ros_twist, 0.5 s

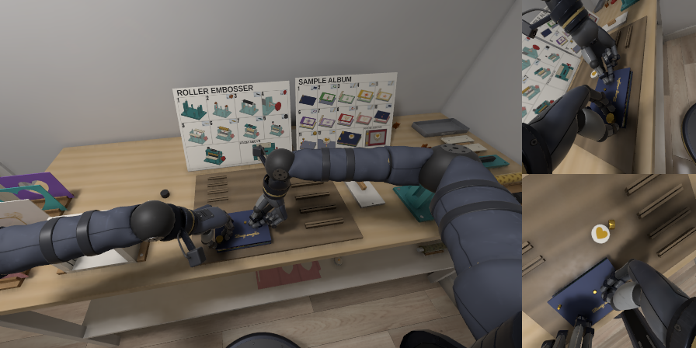R 446 -49 48, -22 68 -70, 21 -66 -72, 0, tips 16 40 124, 24 50 125, 5 46 123, -9 41 61, -21 40 55. L 410 50 49, -1 0 -100, -59 81 0, 23, tips 15 -28 125, 23 -66 125, 7 -67 125, -10 -40 66, -22 -39 59. Base. Head -10 46. Camera 129 -14 575, 69 -12 -72, -17 -98 0

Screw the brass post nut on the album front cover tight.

right_twist: {linear: {x: 0.000, y: 0.000, z: 0.000}, angular: {x: 0.00, y: 0.00, z: 0.00}}
right_gripper: {position: 0.000}
right_thumb: {thumb_x: 0.000, thumb_y: 0.000, thumb_z: 0.000}
right_index: {index_x: 0.000, index_y: 0.000, index_z: 0.000}
right_middle: {middle_x: 0.000, middle_y: 0.000, middle_z: 0.000}
right_ring: {ring_x: 0.000, ring_y: 0.000, ring_z: 0.000}
right_little: {little_x: 0.000, little_y: 0.000, little_z: 0.000}
left_twist: {linear: {x: 0.003, y: -0.002, z: 0.001}, angular: {x: 0.01, y: -0.01, z: 1.80}}
left_gripper: {position: 0.014}
left_thumb: {thumb_x: 0.000, thumb_y: -0.006, thumb_z: -0.001}
left_index: {index_x: 0.000, index_y: 0.016, index_z: 0.000}
left_middle: {middle_x: 0.001, middle_y: 0.008, middle_z: 0.001}
left_ring: {ring_x: 0.000, ring_y: 0.000, ring_z: 0.000}
left_little: {little_x: 0.000, little_y: 0.000, little_z: 0.000}
cmd_vel: {linear: {x: 0.000, y: 0.000}, angular: {z: 0.000}}
head: {pan: 0.00, tilt: 0.00}
